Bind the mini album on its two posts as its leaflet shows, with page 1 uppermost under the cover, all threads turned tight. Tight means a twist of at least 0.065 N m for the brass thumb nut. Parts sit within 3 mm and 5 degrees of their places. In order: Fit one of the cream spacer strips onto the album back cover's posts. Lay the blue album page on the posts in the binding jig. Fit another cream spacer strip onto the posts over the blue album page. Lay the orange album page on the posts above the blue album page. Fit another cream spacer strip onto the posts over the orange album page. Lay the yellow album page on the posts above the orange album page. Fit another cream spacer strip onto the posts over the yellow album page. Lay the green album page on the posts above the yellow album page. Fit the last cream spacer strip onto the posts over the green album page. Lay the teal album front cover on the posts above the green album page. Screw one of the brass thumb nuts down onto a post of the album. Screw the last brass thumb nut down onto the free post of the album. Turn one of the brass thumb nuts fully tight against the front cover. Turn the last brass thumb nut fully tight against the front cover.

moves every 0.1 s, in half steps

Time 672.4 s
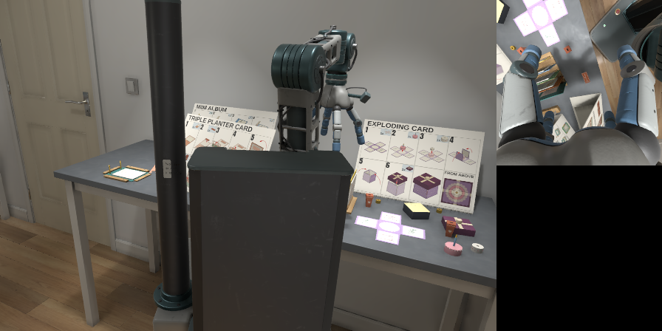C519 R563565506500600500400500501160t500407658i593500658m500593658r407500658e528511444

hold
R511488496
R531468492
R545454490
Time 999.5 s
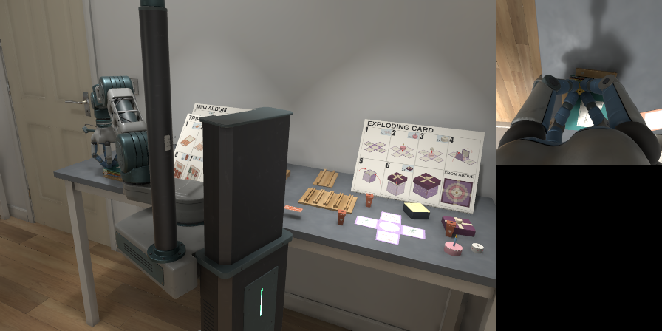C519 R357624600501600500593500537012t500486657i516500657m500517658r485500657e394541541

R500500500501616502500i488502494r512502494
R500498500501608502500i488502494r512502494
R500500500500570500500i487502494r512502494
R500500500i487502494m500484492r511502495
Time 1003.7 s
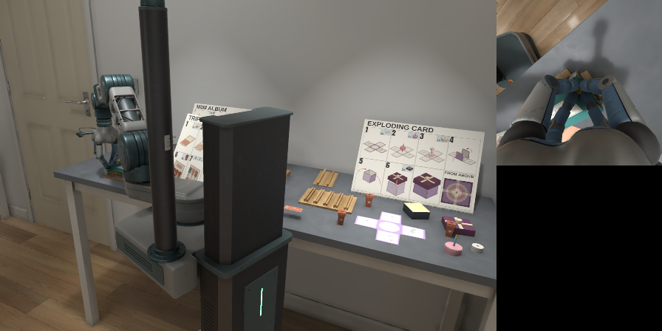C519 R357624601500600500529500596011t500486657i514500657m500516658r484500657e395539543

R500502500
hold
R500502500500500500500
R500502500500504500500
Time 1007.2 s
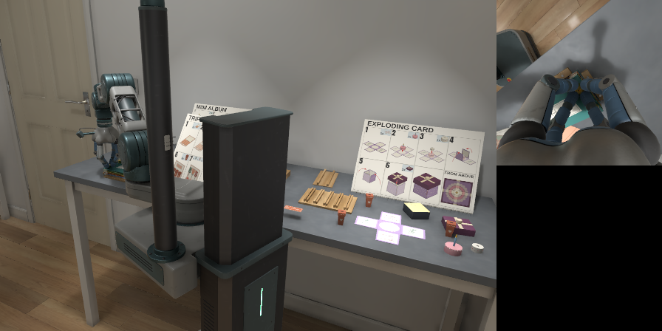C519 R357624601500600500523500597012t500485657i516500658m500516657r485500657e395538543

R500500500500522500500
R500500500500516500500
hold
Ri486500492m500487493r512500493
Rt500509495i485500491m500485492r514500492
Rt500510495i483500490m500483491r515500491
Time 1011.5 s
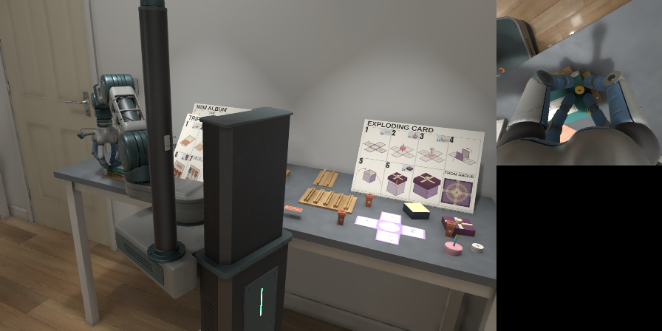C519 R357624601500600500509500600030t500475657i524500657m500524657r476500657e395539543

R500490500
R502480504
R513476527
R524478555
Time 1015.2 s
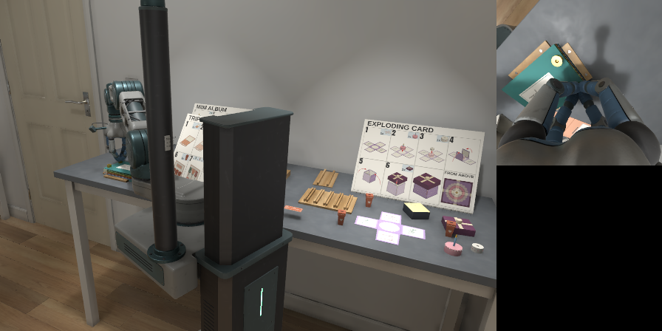C519 R363622615500600500526500597000t500492657i511500658m500509657r488500656e399545554

R500510500t500513491i477500484m500479486r520500487
R500508500499494498500t500498498i496500495m500498496r502500497
R500506500499462498500t500487500i511500499m500512500r490500501
R500506500500426500500t500486501i512500500m500514501r489500501
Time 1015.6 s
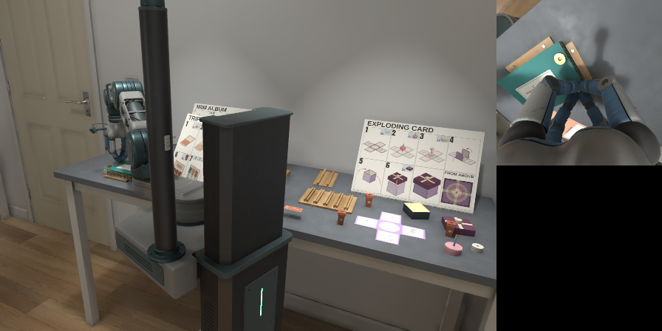C519 R363623616500600500507500600010t500485656i515500656m500514656r484500656e399545554

R500506500500408500500m500511502r491500502
R498502501500406500500t500496501
R498502501500406500500e501500502
R500504500500412500500t500504500i496500500m500496500r504500500
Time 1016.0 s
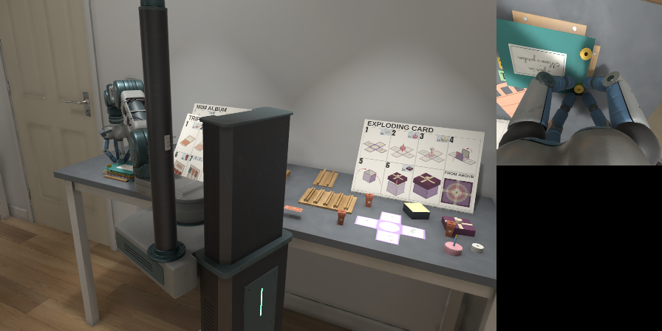C519 R363623616500600500449500586025t500477657i522500657m500522657r478500657e400544555

R499504498500444500500t500505500
R500504500500478500500t500505500i496500500m500496500r505500500
Rt500505500i496500500m500496500r504500500
Rt500501500i496500500m500496500r504500500
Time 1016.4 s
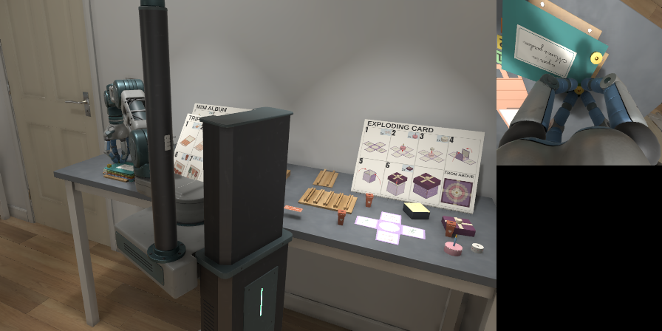C519 R363624615500600500429500570015t500483658i517500657m500517657r483500658e400544555

Rt500499500i495500500m500496500r500500499
Rt500503498i497500498m500497498r504500498
Rt500508496i491500495m500491495r510500495
R500502500500510500500t500513494i485500491m500485491r517500491
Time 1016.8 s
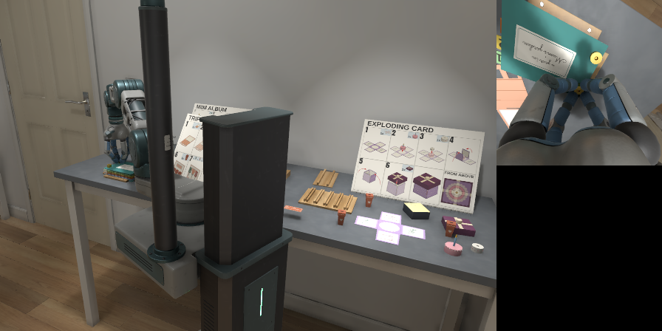C519 R363624616500600500430500571012t500484657i516500657m500515657r484500657e400544555

R500500500500530500500t500513494i483500491m500483491r518500491
R500500500500532500500i484500491
R500500500500518500500
hold
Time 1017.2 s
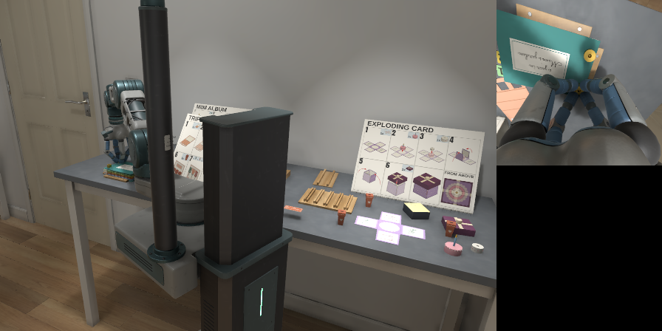C519 R363624616500600500442500582011t500485657i515500657m500515657r485500657e400544555

hold
R500500500500520500500
R500500500500536500500
R500500500500528500500
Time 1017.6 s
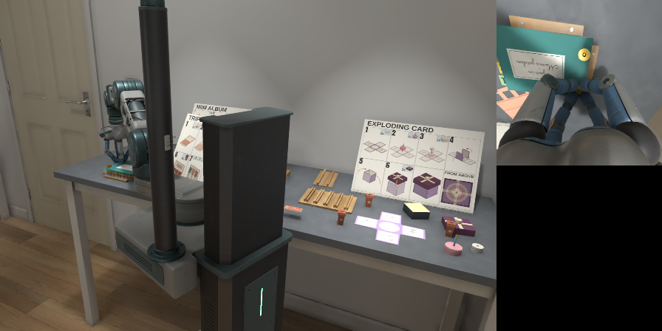C519 R363624616500600500456500590011t500485657i515500657m500515657r485500657e399545555

hold
hold
R500500500500518500500
R500500500500534500500
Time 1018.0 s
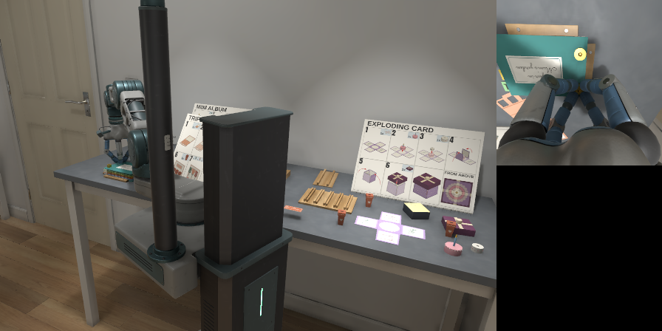C519 R363624616500600500462500593011t500485657i515500657m500515657r485500657e399545555

R500500500500528500500
hold
hold
hold
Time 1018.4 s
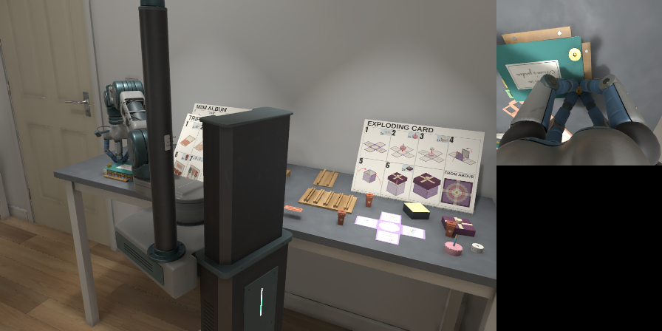C519 R363624616500600500474500597011t500485657i515500657m500515657r485500657e399545554

R500500500500528500500
R500500500500554500500
R500500500500542500500
hold
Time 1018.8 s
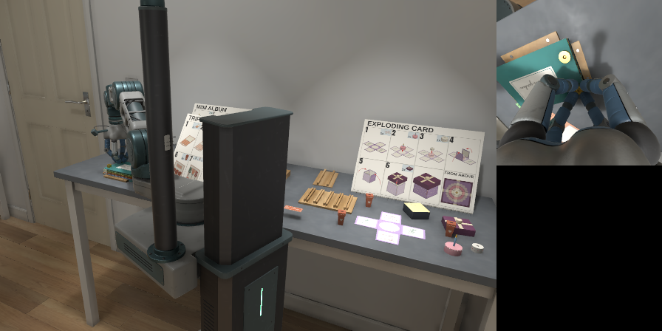C519 R363624616500600500500500600011t500485657i515500657m500515657r485500657e399546554

hold
hold
R500500500500530500500
R500500500500554500500
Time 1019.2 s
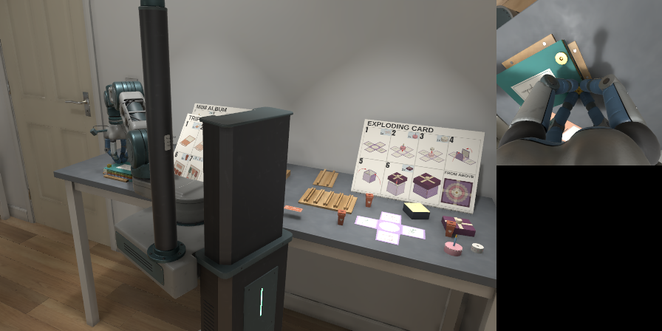C519 R363624616500600500514500599011t500485657i515500657m500515657r485500657e399546554

R500500500500542500500
hold
hold
hold
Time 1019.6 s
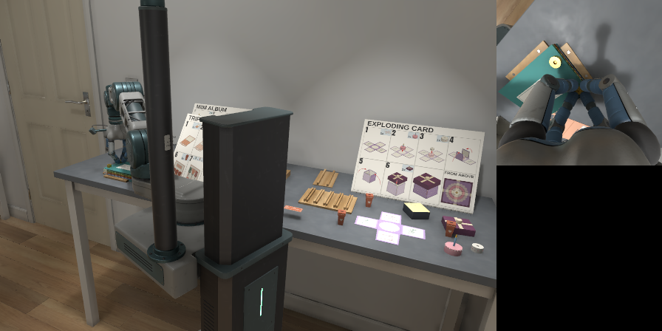C519 R363624616500600500526500597011t500485657i515500657m500515657r485500657e399546554

R500500500500528500500
R500500500500554500500
R500500500500542500500
hold
